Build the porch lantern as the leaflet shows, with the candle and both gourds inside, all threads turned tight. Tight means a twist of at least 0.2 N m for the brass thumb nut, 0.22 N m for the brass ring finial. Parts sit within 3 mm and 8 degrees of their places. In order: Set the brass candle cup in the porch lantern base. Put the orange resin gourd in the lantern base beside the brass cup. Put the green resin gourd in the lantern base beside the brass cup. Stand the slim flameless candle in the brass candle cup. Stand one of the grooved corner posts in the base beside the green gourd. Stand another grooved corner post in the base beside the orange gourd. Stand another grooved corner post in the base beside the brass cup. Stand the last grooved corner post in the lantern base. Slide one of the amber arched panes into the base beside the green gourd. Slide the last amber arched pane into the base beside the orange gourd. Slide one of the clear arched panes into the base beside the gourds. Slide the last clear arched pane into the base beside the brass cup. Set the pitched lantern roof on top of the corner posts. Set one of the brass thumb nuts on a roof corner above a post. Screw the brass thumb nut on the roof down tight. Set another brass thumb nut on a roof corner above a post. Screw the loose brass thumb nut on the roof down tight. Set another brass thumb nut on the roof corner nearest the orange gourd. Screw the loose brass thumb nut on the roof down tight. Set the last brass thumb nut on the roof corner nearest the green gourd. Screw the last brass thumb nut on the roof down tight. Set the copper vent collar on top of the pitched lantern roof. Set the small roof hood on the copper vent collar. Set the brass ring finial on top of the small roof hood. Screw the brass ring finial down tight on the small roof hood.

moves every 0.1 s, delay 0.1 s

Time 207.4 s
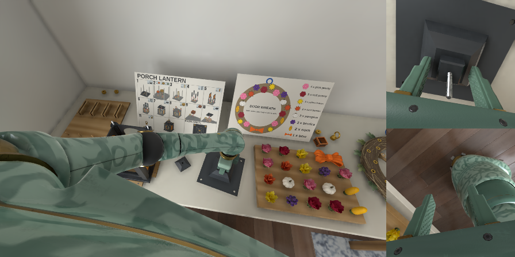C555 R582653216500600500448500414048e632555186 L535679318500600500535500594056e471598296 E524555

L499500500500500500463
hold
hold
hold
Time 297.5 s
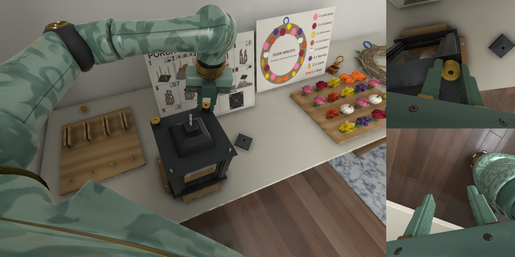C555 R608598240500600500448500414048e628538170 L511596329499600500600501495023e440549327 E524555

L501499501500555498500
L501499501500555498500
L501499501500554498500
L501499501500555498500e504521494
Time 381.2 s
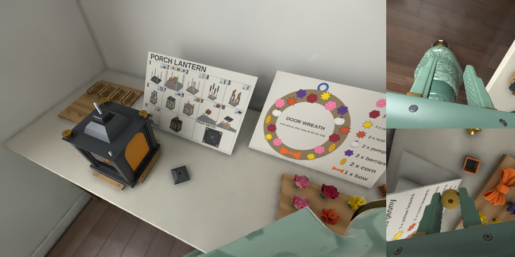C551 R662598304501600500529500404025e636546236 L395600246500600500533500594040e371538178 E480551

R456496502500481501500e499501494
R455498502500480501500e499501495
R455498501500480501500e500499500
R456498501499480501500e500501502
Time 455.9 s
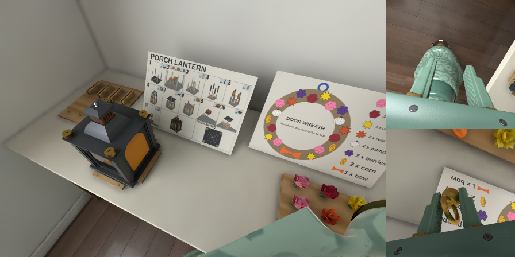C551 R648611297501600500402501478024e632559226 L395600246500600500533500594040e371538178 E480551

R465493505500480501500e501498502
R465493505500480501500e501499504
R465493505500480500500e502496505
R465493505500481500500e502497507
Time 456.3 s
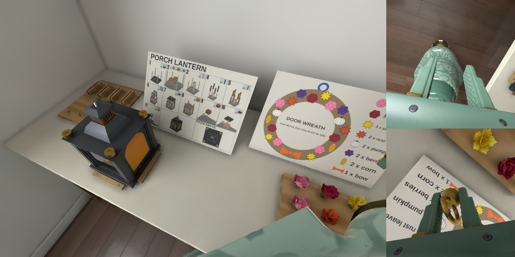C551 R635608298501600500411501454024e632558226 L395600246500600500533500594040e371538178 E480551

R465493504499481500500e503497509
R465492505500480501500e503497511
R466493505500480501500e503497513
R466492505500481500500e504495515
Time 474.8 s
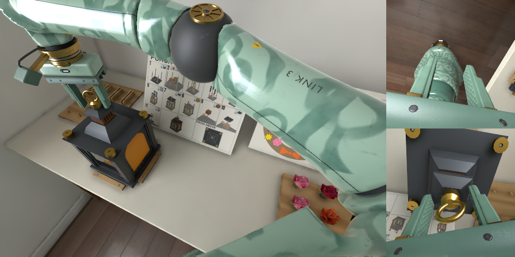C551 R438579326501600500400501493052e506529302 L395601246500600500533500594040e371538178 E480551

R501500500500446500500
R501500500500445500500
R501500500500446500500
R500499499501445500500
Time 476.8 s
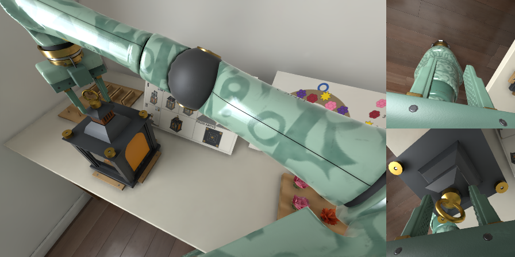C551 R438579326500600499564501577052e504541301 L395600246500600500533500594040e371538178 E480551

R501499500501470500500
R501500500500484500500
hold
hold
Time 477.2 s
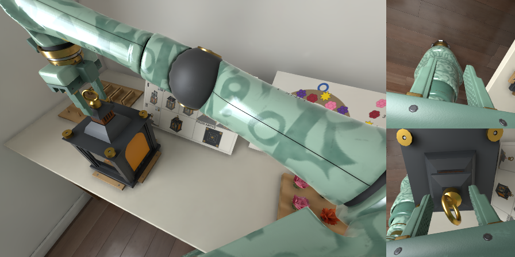C551 R438579326500600500522500598052e504541301 L395600246500600500533500594040e371538178 E480551

hold
R500499499500500500467
hold
R500499499
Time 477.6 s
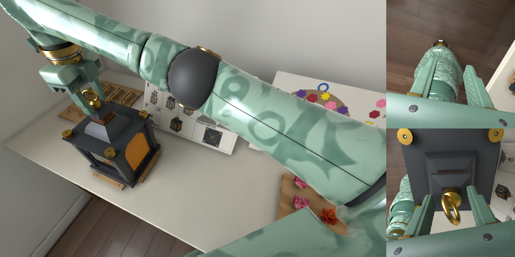C551 R438579326500600499521501598032e504541301 L395600246500600500533500594040e371538178 E480551

hold
hold
R500499498500500500492
R500499498500508500500
R499499498500521500500
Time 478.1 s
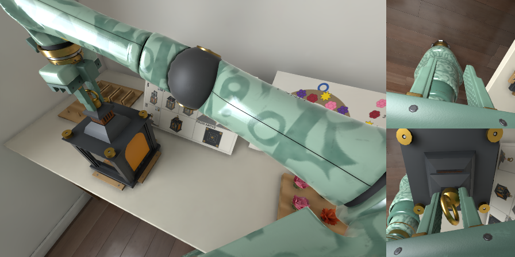C551 R438579326500600500521500598024e504541301 L395600246500600500533500594040e371538178 E480551

R499499498500536501500
R499499498500547501500e504494504
R500499498500553500500
R500499499500555500500
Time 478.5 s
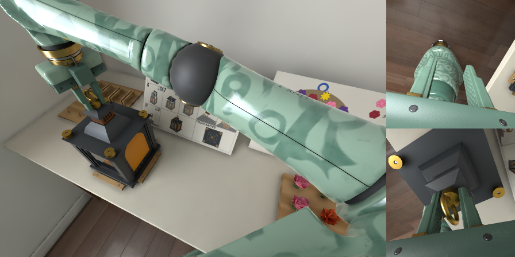C551 R438579326500600500570500572024e505540301 L395600246500600500533500594040e371538178 E480551

R500499499500556500500
R500499499500556501500
R500499499500554501500
R500499499500554500500
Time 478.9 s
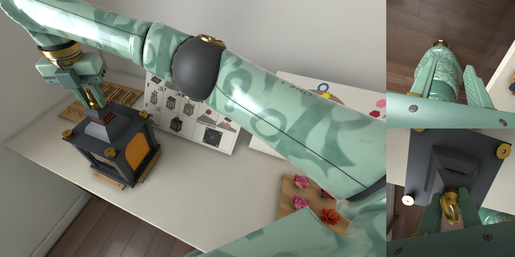C551 R438579326500600500600500500024e506537302 L395600246500600500533500594040e371538178 E480551

R500499499499555500500
R500499499500555501500
R500499499500555501500
R501499499500554500500e502491501
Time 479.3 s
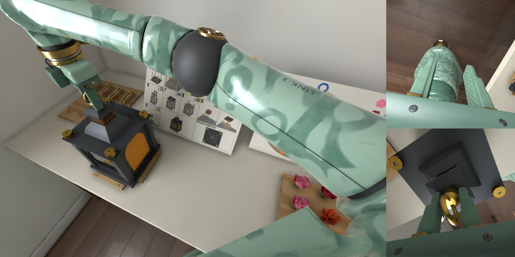C551 R438579326500600501570500429024e506535302 L395600246500600500533500594040e371538178 E480551

R501499499500554500500
R501499498500554500500
R501499498500555501500
R501499498500555501500
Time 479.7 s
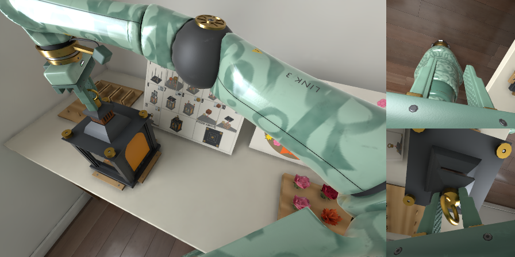C551 R438579326501600501499501400024e506532302 L395600246500600500533500594040e372538178 E480551

R501499498500555500500
R501499498499554500500
R501499498499554500500e500491497
R501499497500554501500
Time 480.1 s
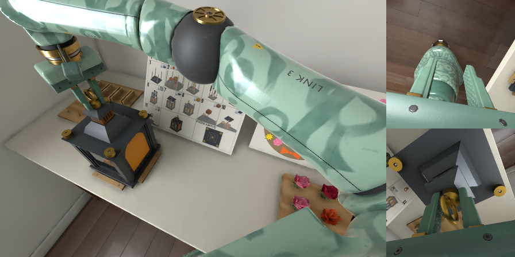C551 R438579326501600500428501431024e507529302 L395600246500600500533500594040e372538178 E480551

R500499497500555501500
R500499497499554500500
R500499497499554500500e499500498
R500499497499555501500
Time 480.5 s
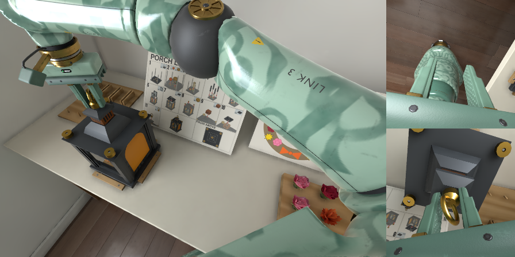C551 R438579326501600500400501493024e506527301 L395600246500600500533500594040e371538178 E480551

R500499497500555501500
R500499497500554501500
R499499497500547501500
R499499497499536501500
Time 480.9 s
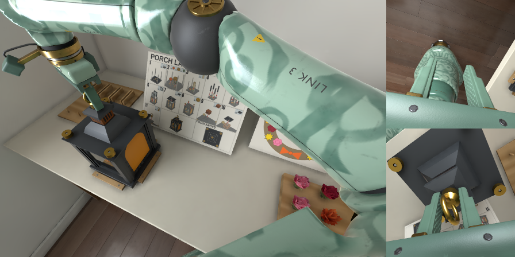C551 R438579326501600500431500572024e507525301 L395600246500600500533500594040e371538178 E480551

R499499497499523501527
R499498498500510500500
hold
R501499500500500500500
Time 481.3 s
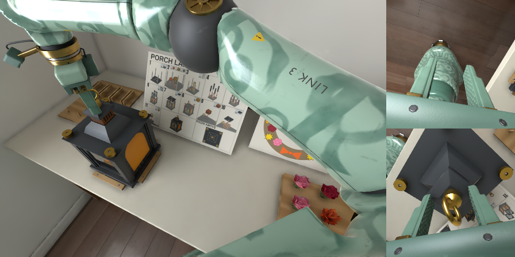C551 R438579326500600500454500589051e506524301 L395600246500600500533500594040e371538178 E480551

R501500500500492500500
R501500500500478500500
R500500499500464500500
R500500500500454500500
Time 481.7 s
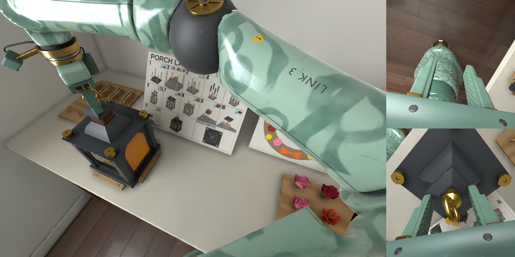C551 R438579326500600500437501577051e506525301 L395600246500600500533500594040e371538178 E480551

R501500500500448500500
R501500500500445500500
R501499500500445500500
R500500500501446500500
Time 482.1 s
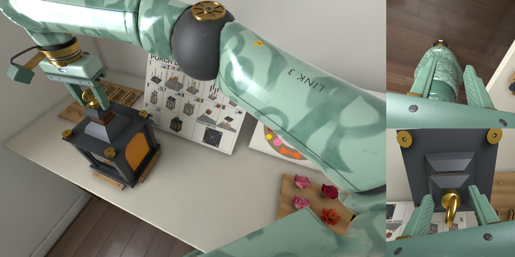C551 R438579326500600500403500523051e507528302 L395600246500600500533500594040e371538178 E480551

R500500499501446500500
R501500499500446499500
R501499500500446499500
R500500499500446500500e499503500
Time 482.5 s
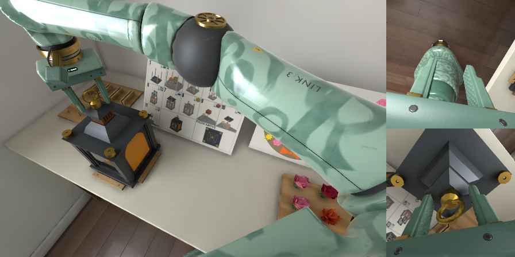C551 R438579326501600500421500439051e506531303 L395600246500600500533500594040e371538178 E480551

R500500500500445500500
R501500500501445500500
R501500499501446500500
R500499500500445500500
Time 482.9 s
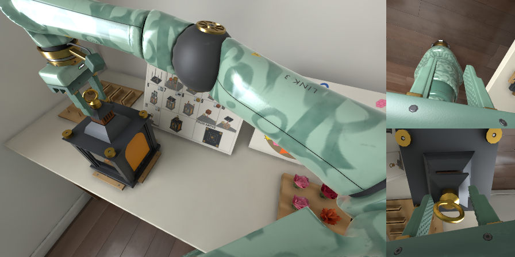C551 R438579326500600500478500402051e506533303 L395600246500600500533500594040e371538178 E480551

R500499500500446500500
R500500499501446500500
R501500500501445500500
R500500500500445499500
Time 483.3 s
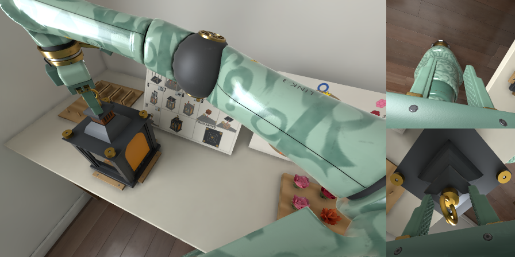C551 R438579326499600500562501422051e506536303 L395600246500600500533500594040e371538178 E480551

R500499500500452499500
R500500499501463500500
R501500499501477501500
R501499500500490500500
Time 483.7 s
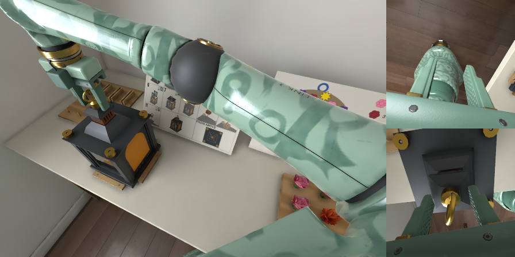C551 R438579326500600500595500469051e505538302 L395600246500600500533500594040e372538178 E480551

hold
hold
hold
R501500500500501500467
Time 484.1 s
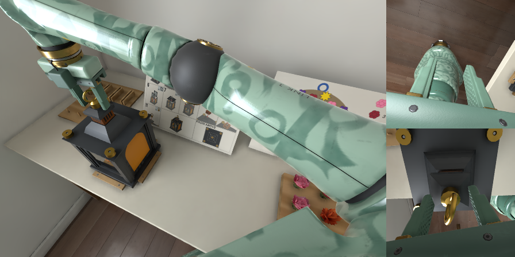C551 R438579326500600500597500478051e505539302 L395600246500600500533500594040e371538178 E480551

hold
hold
hold
R500499499500507500500
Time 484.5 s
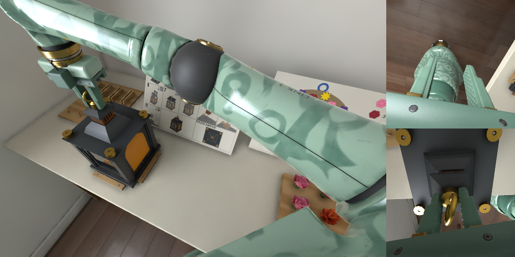C551 R438579326500600500597500477025e505539302 L395600246500600500533500594040e371538178 E480551

R500499499500521500492
R500499499500536501500
R501499499500547501500
R501499499500553500500e503492502
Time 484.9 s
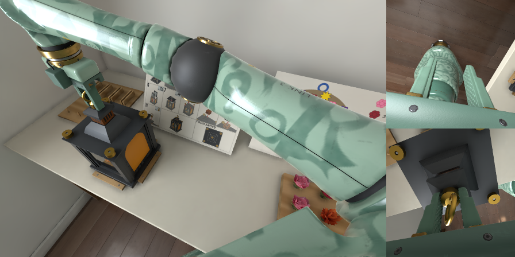C551 R438579326500600500587500451024e505538302 L395600246500600500533500594040e371538178 E480551

R501499499500555500500
R501499499500555500500
R501499499500554500500
R501499498500554500500
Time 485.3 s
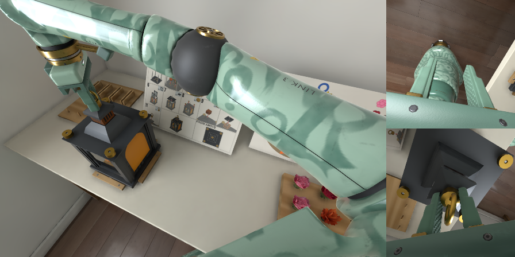C551 R438579326500600500518500402024e506535302 L395600246500600500533500594040e372538178 E480551

R501499498500555500500
R501499498500555501500
R501499498500554501500
R501499497500555500500
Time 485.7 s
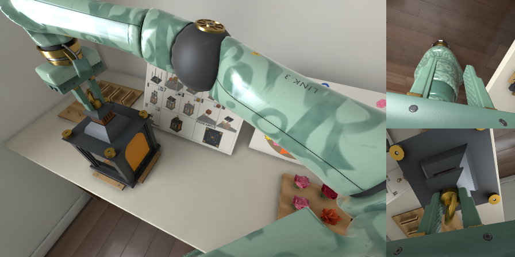C551 R438579326500600500451500413024e506533302 L395600246500600500533500594040e372538178 E480551

R501499497499555500500e501490499
R501499497499555500500
R501499497499554500500
R500499497500555501500
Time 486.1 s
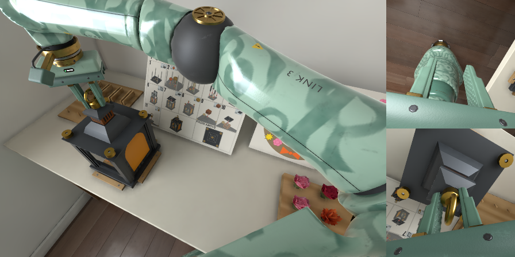C551 R438579326501600500401501483024e506529302 L395600246500600500533500594040e372538178 E480551

R500499497500555501500
R500499497499554501500
R500499497499555501500
R499499497499548501500
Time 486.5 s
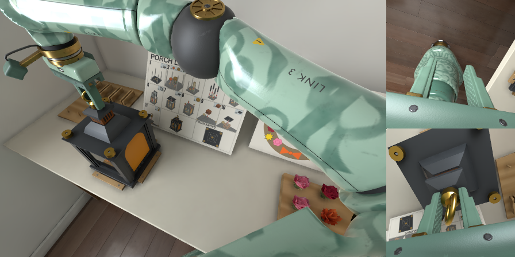C551 R438579326501600500414501550024e507527302 L395600246500600500533500594040e371538178 E480551

R499499497500536501500
R499499497500523501527e500492499
hold
R499499498500502500500
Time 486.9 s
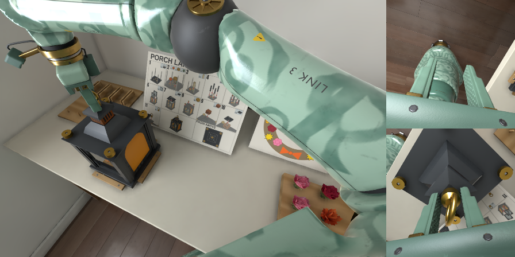C551 R438579326500600500454500589045e507525301 L395600246500600500533500594040e371538178 E480551

R500499500500500500500
R501500500500492500500
R501499500500479500500
R500499500500465500500
